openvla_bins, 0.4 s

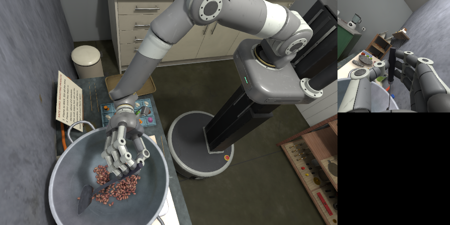R -109 147 505, 20 76 -62, -69 -34 -64, 9, tips 0 -22 175, 30 11 178, 0 11 178, -30 10 177. Base. Camera 950, 18 -48 -86

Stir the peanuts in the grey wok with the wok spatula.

165 153 156 134 112 152 0 128 128 128 128 128 128 128 128 128 128 128 128 128 128 128
